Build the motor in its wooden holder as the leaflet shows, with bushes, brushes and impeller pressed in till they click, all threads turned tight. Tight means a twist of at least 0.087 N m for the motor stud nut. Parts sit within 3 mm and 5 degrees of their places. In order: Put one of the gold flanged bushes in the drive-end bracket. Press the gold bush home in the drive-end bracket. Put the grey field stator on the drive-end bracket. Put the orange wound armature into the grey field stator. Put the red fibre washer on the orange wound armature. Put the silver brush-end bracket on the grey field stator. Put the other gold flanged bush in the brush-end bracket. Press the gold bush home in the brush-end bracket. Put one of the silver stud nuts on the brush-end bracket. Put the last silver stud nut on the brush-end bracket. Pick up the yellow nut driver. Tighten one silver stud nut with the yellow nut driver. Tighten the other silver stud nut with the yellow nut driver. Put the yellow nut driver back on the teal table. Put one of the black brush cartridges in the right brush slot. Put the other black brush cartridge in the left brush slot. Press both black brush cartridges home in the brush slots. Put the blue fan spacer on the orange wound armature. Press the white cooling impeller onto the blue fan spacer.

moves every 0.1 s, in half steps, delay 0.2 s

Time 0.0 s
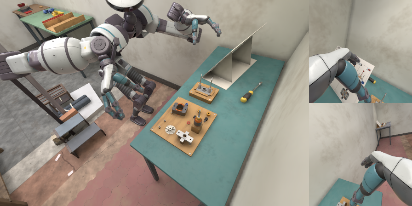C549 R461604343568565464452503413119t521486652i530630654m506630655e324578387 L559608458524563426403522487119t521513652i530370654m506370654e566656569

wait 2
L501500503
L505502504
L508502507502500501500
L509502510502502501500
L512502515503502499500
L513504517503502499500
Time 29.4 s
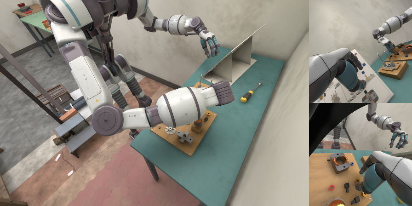C549 R541663376500600500488500599019t521531654i523585655m509554593e440614328 L573642466521579442472562574040t521472653i530411655m506411654e474630590

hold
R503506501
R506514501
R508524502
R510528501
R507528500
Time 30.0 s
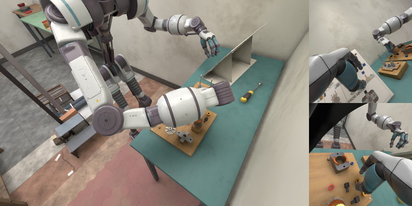C549 R542664376500600500488500599019t521531654i523585655m509554593e441615329 L573642466521579442472561574040t521472653i530411655m506411654e474630590

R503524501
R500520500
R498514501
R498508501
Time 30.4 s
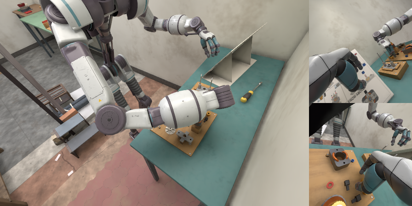C549 R543670376500600500489500599019t521531654i523585655m509554593e442617331 L573642466521579442472561574040t521472653i530411655m506411654e474630590

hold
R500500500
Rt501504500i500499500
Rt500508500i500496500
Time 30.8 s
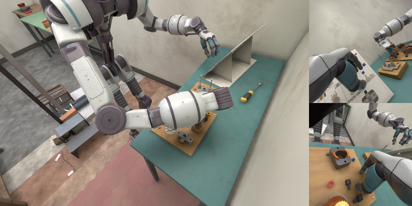C549 R543671376500600500489500599019t521531654i523585655m509554593e441617331 L573642466521579442472562574040t521472653i530411655m506411654e474630590

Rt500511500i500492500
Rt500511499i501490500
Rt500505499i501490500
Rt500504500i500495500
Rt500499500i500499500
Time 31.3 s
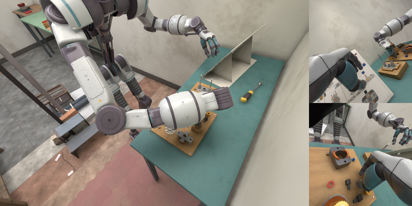C549 R543671376500600500489500599003t521542653i524576655m509554593e441617331 L573642466521579442472562574040t521472653i530411655m506411654e474630590

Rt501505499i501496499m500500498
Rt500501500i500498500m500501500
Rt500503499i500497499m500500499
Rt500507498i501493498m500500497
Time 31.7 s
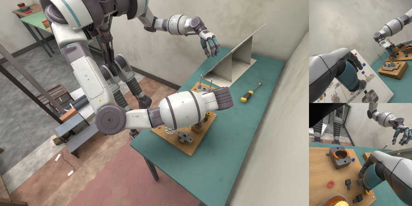C549 R543671376500600500489500599000t522545653i524571654m509554592e441617331 L573642466521579442472562574040t521472653i530411655m506411654e474630590

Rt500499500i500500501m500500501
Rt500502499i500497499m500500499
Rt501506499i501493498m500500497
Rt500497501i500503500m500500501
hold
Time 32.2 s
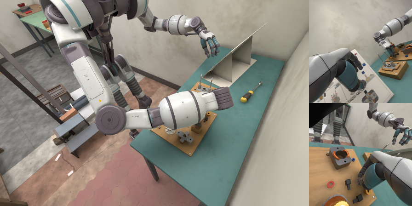C549 R543671376500600500489500599000t522548652i525567654m509555591e441617331 L573642466521579442472562574040t521472653i530411655m506411654e474630590

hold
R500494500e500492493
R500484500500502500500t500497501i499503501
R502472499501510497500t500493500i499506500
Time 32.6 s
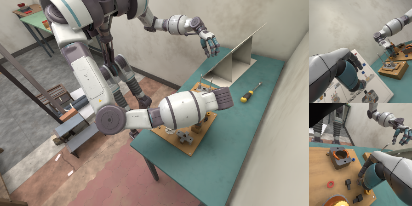C549 R543671376500600500489500599000t522545653i525571654m509554592e442617331 L573642466521579442472562574040t521472653i530411655m506411654e474630590

R504466500500522496500t500490500i499509500
R506468501499538494500t500489500i499511500
R509472504500552493500t500492500i499509500
R514478503501562494500t500495500
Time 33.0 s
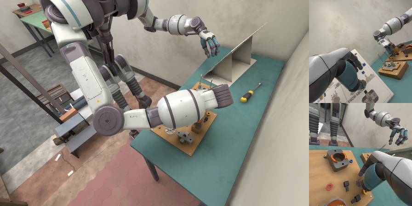C549 R544665376502600499499501600009t521537653i524578655m509554593e438616328 L573642466521579442472562574040t521472653i530411655m506411654e474630590

R518484503502566496500
R521492504502566499500
R522500505504562502500
R519508505503550505500e484510500
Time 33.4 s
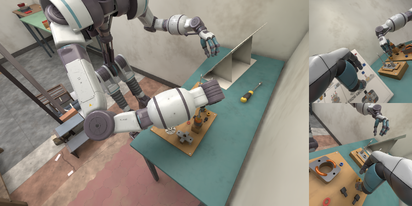C549 R547661377504600499541500591018t521531653i523585655m509554593e429619326 L573641466521579442472562574040t521472653i530411655m506411654e474630590

R514516503502536503500
R510516501501520502500
R504514500500508500500
R502508499
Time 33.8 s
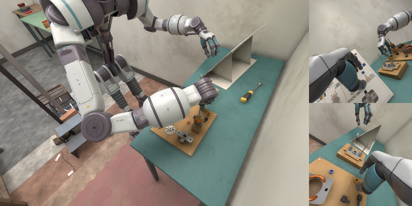C549 R550663378500600500567500574019t521531653i523585655m509554593e427621327 L573642466521579442472562574040t521472653i530411655m506411654e474630590

hold
R500502500
hold
hold
hold
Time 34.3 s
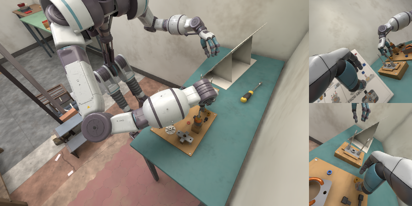C549 R551665377500600500569500573019t521531653i523585655m509554593e427622327 L573642466521579442472562574040t521472653i530411655m506411654e474630590

hold
R498504501
R497510499
R497518499
R499522498
R500524500
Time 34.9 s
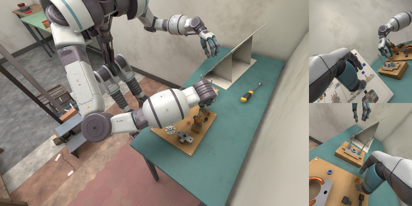C549 R550666377500600500569500573019t521531653i523585655m509554593e426622327 L573642466521579442472562574040t521472653i530411655m506411654e474630590

R500520500
R500512500
R500506500
hold
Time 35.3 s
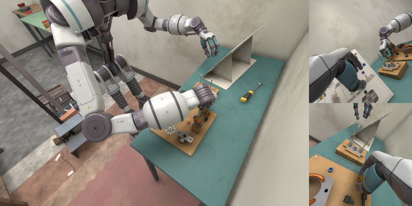C549 R550670377500600500568500573019t521531653i523585655m509554593e426624328 L573642466521579442472561574040t521472653i530411655m506411654e474630590

Rt500502500i500499500
Rt500505500i500496500
Rt500509500i500492500
R500502500t500511500i501490500
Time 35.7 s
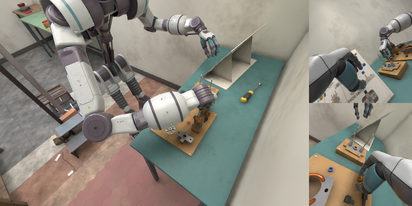C549 R550671377500600500568500573015t521534653i523583655m509554593e426624328 L573642466521579442472562574040t521472653i530411655m506411654e474630590

Rt500504500i501494500
Rt501503499i501496499m500500499
Rt501508497i501492497m500500496
Rt502513496i502488496
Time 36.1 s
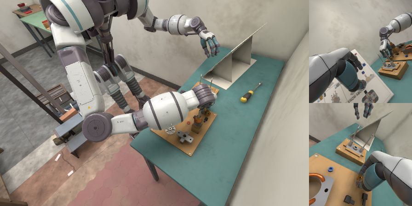C549 R550671377500600500568500573007t521539653i524578655m509554592e426624328 L573642466521579442472562574040t521472653i530411655m506411654e474630590

R500500500m500500496
Rt501512497i502488497m500500496
Rm500500496
Rm500500496
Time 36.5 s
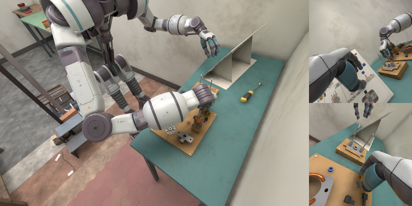C549 R550671377500600500568500573005t522540653i524577655m509555587e426624328 L573642466521579442472562574040t521472653i530411655m506411654e474630590

Rm500500496
hold
R500496500m500500496
R500488500
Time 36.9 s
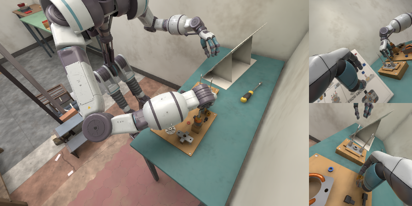C549 R550671377500600500568500573005t522540653i524577655m509555582e426624328 L573642466521579442472562574040t521472653i530411655m506411654e474630590

R499470503501500497500
R500450507498500492500m500501498
R499432514495498484500
R501422525494494475500
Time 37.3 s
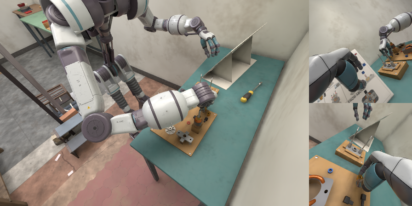C549 R550665378502600499569499573005t522540653i524577655m509555579e425623327 L573642466521579442472562574040t521472653i530411655m506411654e474630590

R502418538495492473500
R504420552495492473500
R508424563497492476500
R514430576500490484500
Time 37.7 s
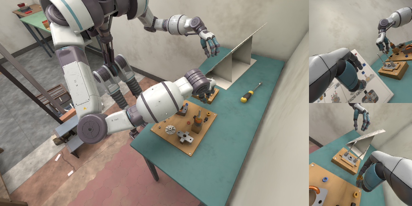C549 R552647387522597495563489576005t522540653i524577655m509556578e423621325 L573641466521579442472562574040t521472653i530411655m506411654e474630590

R517444586501490497500
R520466591502490508500
R522496585503490520500e583488531
R521528572503492528500e581490537
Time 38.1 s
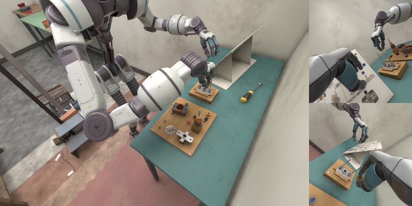C549 R555638402525597497559487580005t522540653i524577655m509556578e433621329 L573642466521579442472561574040t521472653i530411655m506411654e474630590

R518552552503494531500e567498536
R512574535503494528500e544510537
R506576517503496520500
R501568506502498511500
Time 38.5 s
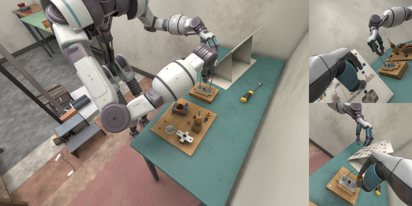C549 R557647414505600500556497583005t522540653i524577655m509556578e447620336 L573642466521579442472561574040t521472653i530411655m506411654e474630590

R498554501
R498534501
R500516500
hold
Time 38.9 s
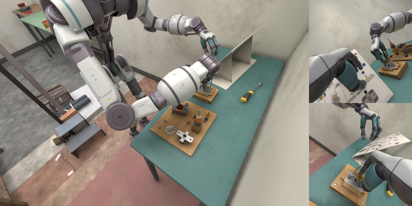C549 R557658414500600501555499583005t522540653i524577655m509556578e447624340 L573642466521579442472561574040t521472653i530411655m506411654e474630590

R500502500
hold
R500500500498500501500
hold
hold
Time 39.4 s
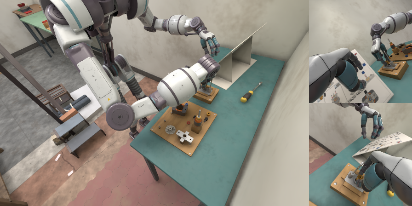C549 R557659414500600500555500583005t522540653i524577655m509556578e447624340 L573642466521579442472561574040t521472653i530411655m506411654e474630590

hold
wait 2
R499500498502500496500
R499502498505500492500
R498506497506500494500
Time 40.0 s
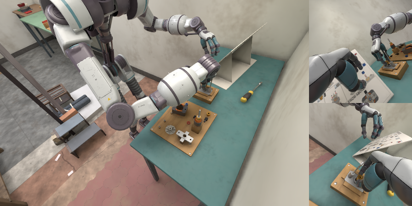C549 R557659414501600500555499583005t522540653i524577655m509556578e446624340 L573642466521579442472562574040t521472653i530411655m506411654e474630590

R499508498
R500512500
R501514502
R501512502
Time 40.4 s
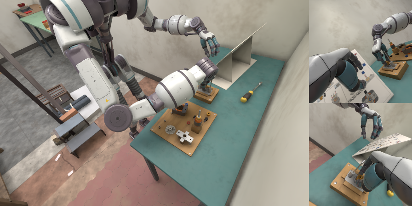C549 R557661414503600503555496583005t522540653i524577655m509556578e444626340 L573641466521579442472562574040t521472653i530411655m506411654e474630590

R500508500
hold
hold
hold
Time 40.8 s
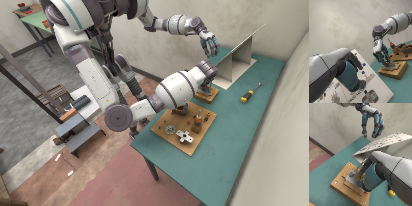C549 R557663414503600503555496583005t522540653i524577655m509556578e444627340 L573642466521579442472562574040t521472653i530411655m506411654e474630590

Rt501508498i501490497
Rt500503499i500497499
Rt500499500i500501500
hold
Rt500499500i500501500
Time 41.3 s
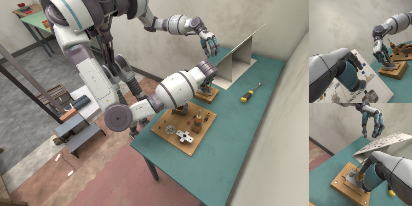C549 R557663414503600503555496583007t522539653i523578655m509556578e444627340 L573642466521579442472562574040t521472653i530411655m506411654e474630590

hold
Rt500497500i500503500
Rt500496500i500504500
Rm500500502
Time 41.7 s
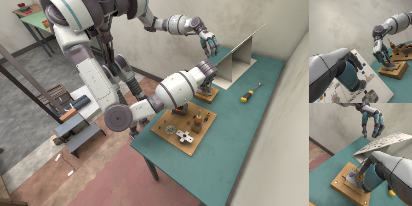C549 R557663414503600503555496583009t522538653i524579655m509556578e444627340 L573642466521579442472562574040t521472653i530411655m506411654e474630590

Rt500497500i499502500m500499507
Rm500498509
R500496500498500501500m500498509
R499490498m500500506
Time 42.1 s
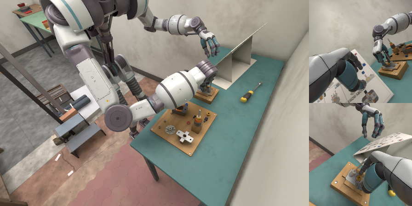C549 R557663414503600503555496583014t521534653i523583655m509554584e444627340 L573642466521579442472562574040t521472653i530411655m506411654e474630590

R499482498497500502500m500501505
R498480497496500505500m500500503
R498480497m500500502
R499486498499500503500m500500501
